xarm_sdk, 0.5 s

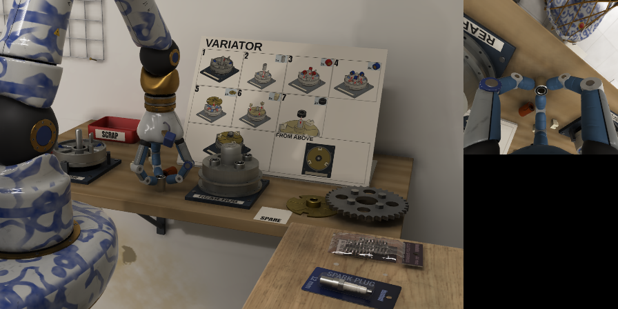R 395 19 18, 0 0 -100, -36 93 0, 22, tips 0 -19 133, 17 9 133, -16 9 133. Base. Camera -496 -750 473, 79 53 -32, 57 -82 3
arm.set_servo_cartesian([395.3, 19.0, 18.5, 179.8, -0.1, -158.7])
arm.set_gripper_position(129)
arm.move_thumb(0.0, -19.4, 132.9)
arm.move_index(16.5, 9.1, 132.8)
arm.move_middle(-15.7, 8.9, 132.9)
base.move(0.0, 0.0, 0.0)

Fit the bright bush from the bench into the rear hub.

arm.set_servo_cartesian([395.4, 19.0, 18.5, 179.8, -0.1, -158.7])
arm.set_gripper_position(3)
arm.move_thumb(0.0, -6.9, 125.4)
arm.move_index(-0.9, -0.5, 120.6)
arm.move_middle(1.4, -1.4, 120.7)
base.move(-0.1, 0.1, 0.0)
